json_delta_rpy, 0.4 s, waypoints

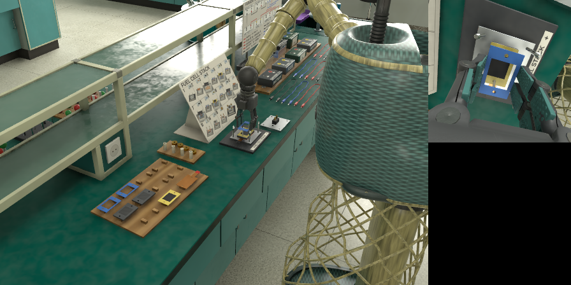R 491 -350 914, 0 0 -100, -96 29 0, 50. Base. Camera 233 1411 1934, 19 -82 -53, -97 -22 0

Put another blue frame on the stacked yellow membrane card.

{"arm": {"position": {"x": 0.9, "y": -0.5, "z": -22.3}, "rotation": {"roll": 0.0, "pitch": -0.1, "yaw": 0.0}, "grip": 0.40}, "base": {"forward": 0.1, "left": 0.0, "turn_left": 0.0}}
